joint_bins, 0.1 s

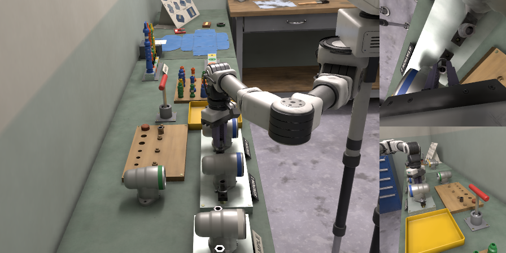R joints -63 94 89 134 86 88 154, 583 -23 78, 0 0 -100, 71 70 0, 18. Torso joints 624. Base. Camera 600 1145 746, 6 -88 -46, -100 -4 -5

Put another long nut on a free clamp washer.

129 128 128 128 128 128 132 77 128 128 128 128
